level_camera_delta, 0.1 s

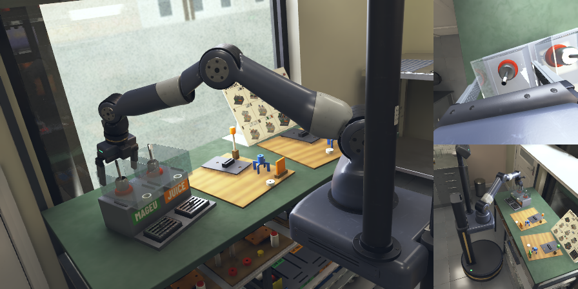R -367 442 983, -22 96 17, 61 0 79, 109. Base. Camera 620, -5 37 93, 99 13 0

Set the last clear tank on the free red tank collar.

R500499500499500499501 B500500500
